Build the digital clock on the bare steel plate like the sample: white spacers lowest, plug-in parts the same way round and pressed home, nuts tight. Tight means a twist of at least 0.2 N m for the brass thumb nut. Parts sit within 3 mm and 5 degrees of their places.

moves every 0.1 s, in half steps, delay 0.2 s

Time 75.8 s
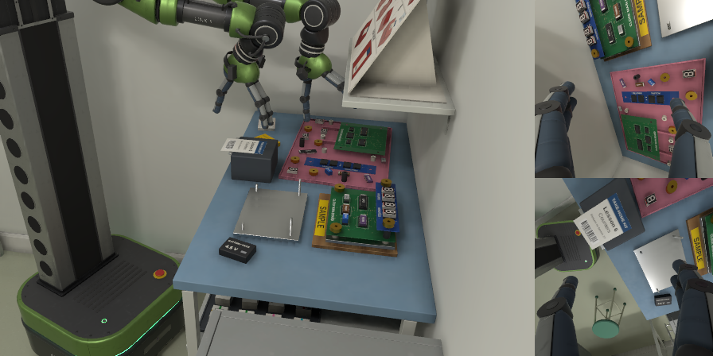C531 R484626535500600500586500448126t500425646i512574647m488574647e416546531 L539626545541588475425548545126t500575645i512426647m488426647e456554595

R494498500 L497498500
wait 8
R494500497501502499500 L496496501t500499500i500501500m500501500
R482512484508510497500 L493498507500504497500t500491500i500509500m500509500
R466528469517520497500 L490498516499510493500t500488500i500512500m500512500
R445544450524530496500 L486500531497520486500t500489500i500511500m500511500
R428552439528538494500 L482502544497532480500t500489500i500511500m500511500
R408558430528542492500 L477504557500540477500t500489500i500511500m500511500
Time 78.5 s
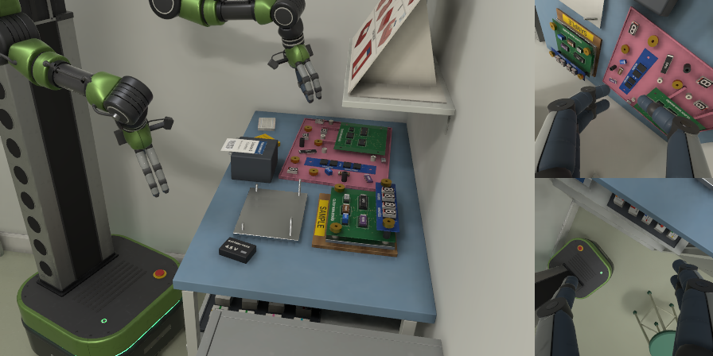C531 R426655507516599505542498409126t500425646i512574647m488574647e349580531 L529628577533585460493544589030t500524646i512477647m488477647e431574616

R384552514475506503500 L483504554525538503500t500484494i500514496m500514496
R384554522477504503500 L483504554527538504500t500506503i500498502m500498502
R384554531480504503500 L483504554527538504500t500494499i500506499m500506499
R378556542483506500500 L483502554530538507500t500509505i500494503m500494503
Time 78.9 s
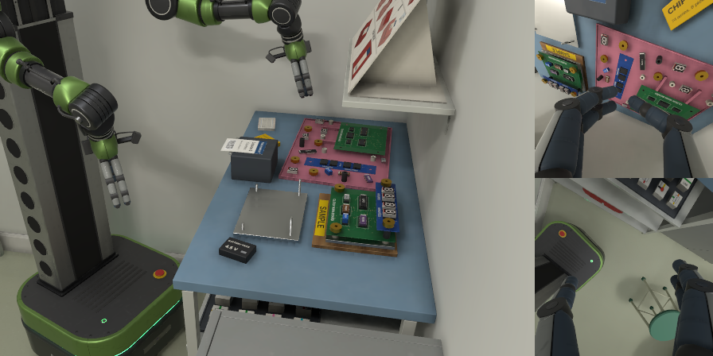C531 R403666508514598488538483409126t500425646i512574647m488574647e333579541 L526630588523592468516529594006t500511641i512487644m488487644e429575618

R375554551484506499500 L483502554530538507500t500506503i500496502m500496502
R380550558489506497500 L483502551530536510500
R390542559493506496500 L483504548528534511500
R395538562496508496500 L484504547530534513500
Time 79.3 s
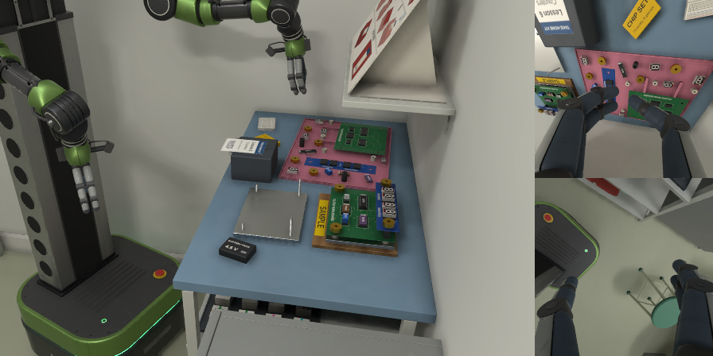C531 R383675515513597478535475410126t500425646i512574647m488574647e317575550 L523630597513597480536514592019t500518646i512483647m488483647e427576620

R398534562497510494500 L486504548530534513500
R408526558499510496500 L487502541525530511500
R426518548500508497500 L490500530518520510500
R453510530500506497500 L493500516511512506500
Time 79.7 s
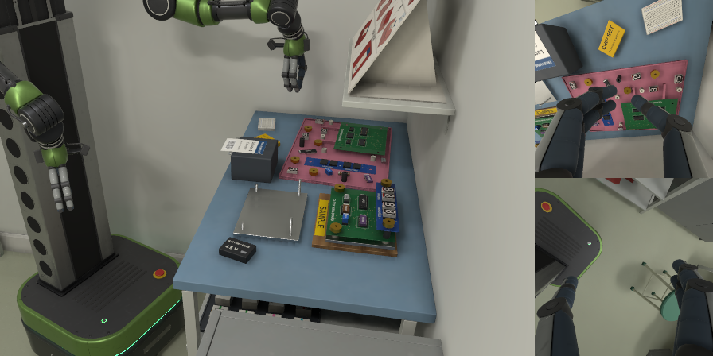C531 R366681525515596476529472408126t500425646i512574647m488574647e305569557 L520631605502600495553503585020t500519646i512482647m488482647e427576620

hold
R493502504
R499500501
hold
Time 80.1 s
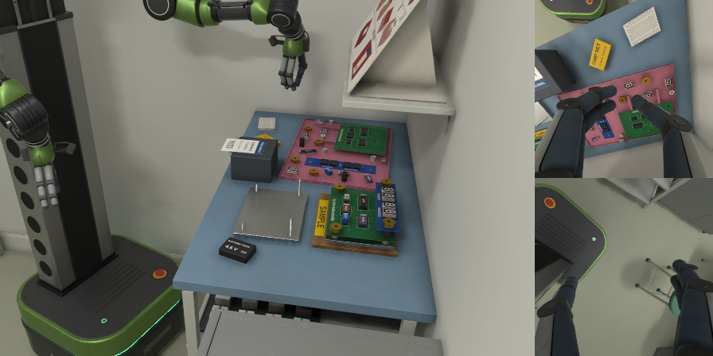C531 R360682529515596475526472408126t500425646i512574647m488574647e302566560 L519631607500600500558500582020t500519646i512482647m488482647e427576620

hold
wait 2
L496496501
hold
R497500500
